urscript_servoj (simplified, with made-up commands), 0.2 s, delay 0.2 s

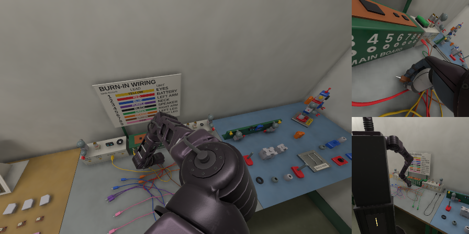R joints 57 35 -126 70 -120 68 0, 369 -332 21, 10 -4 -99, -42 -91 0, 6, tips 12 29 104, 21 47 106, 5 48 105, -8 35 49, -18 33 44. Torso joints 832. Base. Head -60 46. Camera 92 -72 794, 35 -60 -72, -87 -50 0
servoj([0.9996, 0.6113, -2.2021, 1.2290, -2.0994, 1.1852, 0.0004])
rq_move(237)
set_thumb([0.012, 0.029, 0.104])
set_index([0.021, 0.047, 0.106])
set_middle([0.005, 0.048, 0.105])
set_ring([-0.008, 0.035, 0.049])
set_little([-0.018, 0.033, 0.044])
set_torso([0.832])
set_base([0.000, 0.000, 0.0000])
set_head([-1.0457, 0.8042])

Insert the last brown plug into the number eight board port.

servoj([1.2311, 0.7682, -2.2540, 1.6594, -2.1014, 1.3727, 0.1251])
rq_move(255)
set_thumb([0.014, 0.046, 0.098])
set_index([0.018, 0.037, 0.102])
set_middle([0.005, 0.040, 0.101])
set_ring([-0.008, 0.036, 0.047])
set_little([-0.018, 0.034, 0.043])
set_base([0.000, 0.000, 0.0002])
set_head([-1.0438, 0.8047])
